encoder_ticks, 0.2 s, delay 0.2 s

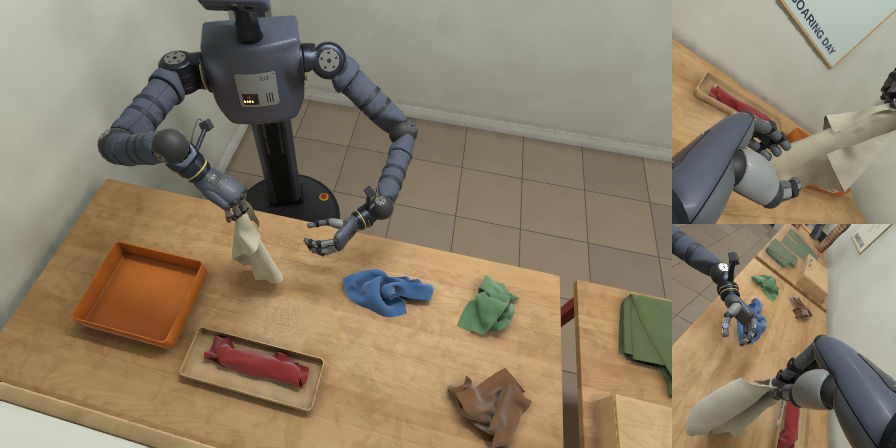R joints 92 26 -59 81 91 -84 -7, 583 -51 367, 0 0 -100, 47 88 0, 0, tips 14 41 126, 21 53 126, 4 48 125, -13 47 121, -27 49 110. L joints 37 46 -43 88 136 -40 5, 568 117 188, -22 -97 -12, -97 22 0, 36, tips 15 -21 124, 21 -73 126, 4 -72 125, -12 -73 121, -28 -75 109. Torso joints 681. Base. Camera 1193 130 1219, -53 5 -85, 11 99 -1
3094,2344,1371,2964,3084,1089,1972,0,14,41,126,21,53,126,4,48,125,-13,47,121,-27,49,110,2465,2572,1564,3048,3594,1594,2102,36,15,-21,124,21,-73,126,4,-72,125,-12,-73,121,-28,-75,109,681,0,0,2048

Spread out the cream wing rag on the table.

3087,2310,1395,2890,3151,1043,1790,0,16,62,119,20,39,121,4,46,123,-13,48,122,-27,49,110,2503,2546,1545,3026,3580,1562,2116,36,15,-21,124,21,-73,125,4,-73,125,-12,-72,121,-28,-75,109,681,0,0,2048
